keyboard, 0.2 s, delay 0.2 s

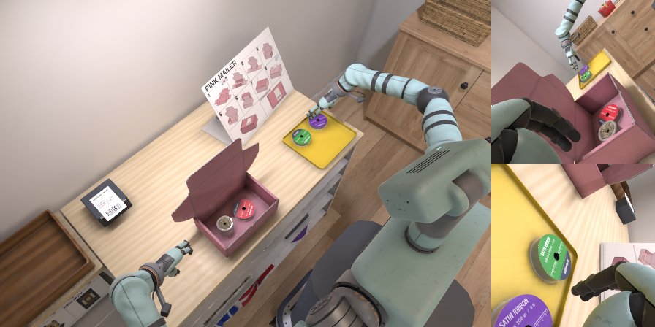R 283 1057 922, -13 97 22, -86 0 -50, 81, tips 13 -11 103, 17 86 105, 4 90 105. L -187 927 280, 13 97 22, -48 26 -84, 47, tips 13 -10 105, 18 -69 105, 4 -70 105. Base. Camera 1131, -1 84 54, 100 2 0

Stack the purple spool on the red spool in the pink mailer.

R> f16
